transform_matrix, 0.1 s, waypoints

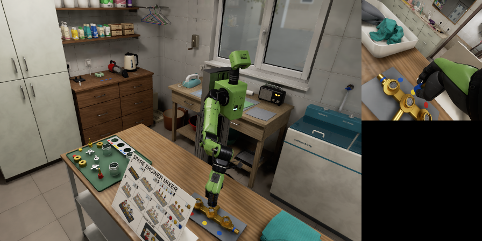R 636 -536 961, 0 0 -100, 57 -83 0, 15, tips 15 30 124, 24 58 125, 6 62 125, -10 44 56. Base. Camera 1225 -1056 1775, -77 43 -47, 47 88 3
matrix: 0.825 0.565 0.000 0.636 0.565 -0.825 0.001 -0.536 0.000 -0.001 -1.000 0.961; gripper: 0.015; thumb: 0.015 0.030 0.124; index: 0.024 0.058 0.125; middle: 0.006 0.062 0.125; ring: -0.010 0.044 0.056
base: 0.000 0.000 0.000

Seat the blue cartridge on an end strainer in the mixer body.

matrix: 0.724 0.690 0.000 0.675 0.690 -0.724 -0.001 -0.508 -0.001 0.000 -1.000 0.960; gripper: 0.000; thumb: 0.017 0.050 0.117; index: 0.022 0.051 0.123; middle: 0.006 0.052 0.121
